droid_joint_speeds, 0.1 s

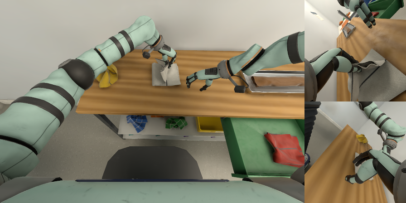R joints 123 69 -146 117 16 20 62, 421 -187 932, -1 11 -99, 30 95 10, 42, tips 12 12 104, 18 67 105, 3 66 105. L joints 77 16 -51 56 111 -77 -25, 558 -79 921, 1 -5 -100, -1 100 -5, 0, tips 13 -33 106, 19 -43 106, 2 -40 106. Torso joints 248. Base. Head 0 55. Camera 126 -1 1355, 47 0 -88, 0 -100 0

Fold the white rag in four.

[0.00, 0.00, 0.00, 0.00, 0.00, 0.00, 0.00, 0.48, 0.000, 0.000, 0.000, 0.000, 0.000, 0.000, 0.000, 0.000, 0.000, 0.18, -0.37, -0.10, -0.59, -0.03, -0.09, -0.08, 1.00, 0.000, 0.000, 0.000, 0.000, 0.000, 0.000, 0.000, 0.000, 0.000, 0.000, 0.000, 0.000, 0.00, 0.00, 0.00]
